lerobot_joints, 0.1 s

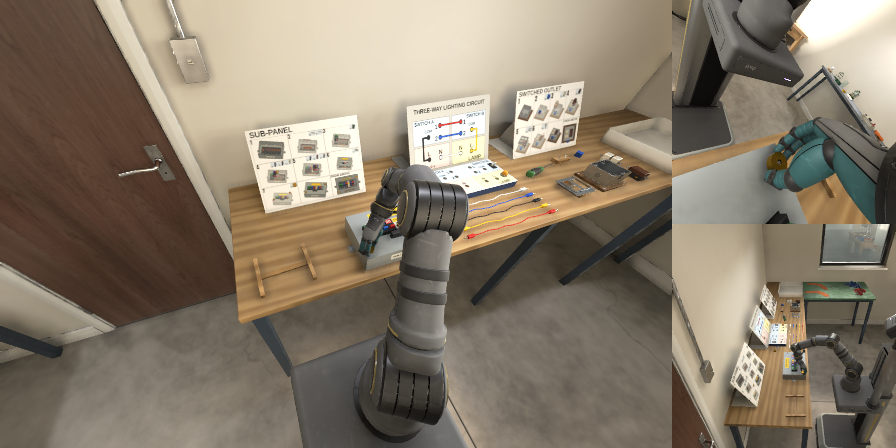R joints 30 37 6 88 17 86 -150, 409 -111 77, 0 -1 -100, -50 86 0, 21, tips 13 22 105, 20 56 105, 6 55 105. Torso joints 559. Base. Camera 15 133 681, 64 -22 -74, -32 -95 0
{"j1.pos": 30.1, "j2.pos": 37.4, "j3.pos": 6.5, "j4.pos": 88.2, "j5.pos": 16.5, "j6.pos": 85.7, "j7.pos": -149.8, "grip.pos": 26, "thumb_x.pos": 12.7, "thumb_y.pos": 21.9, "thumb_z.pos": 105.0, "index_x.pos": 20.3, "index_y.pos": 56.3, "index_z.pos": 105.3, "middle_x.pos": 5.9, "middle_y.pos": 55.1, "middle_z.pos": 105.5, "t1.pos": 559.4, "forward.pos": 0.0, "left.pos": 0.0, "turn_left.pos": 0.0}

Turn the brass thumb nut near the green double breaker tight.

{"j1.pos": 30.1, "j2.pos": 37.4, "j3.pos": 6.5, "j4.pos": 88.2, "j5.pos": 16.5, "j6.pos": 85.7, "j7.pos": -149.8, "grip.pos": 6, "thumb_x.pos": 14.2, "thumb_y.pos": 38.0, "thumb_z.pos": 99.5, "index_x.pos": 18.9, "index_y.pos": 49.0, "index_z.pos": 103.3, "middle_x.pos": 4.9, "middle_y.pos": 47.1, "middle_z.pos": 102.1, "t1.pos": 559.4, "forward.pos": 0.0, "left.pos": 0.1, "turn_left.pos": 0.0}
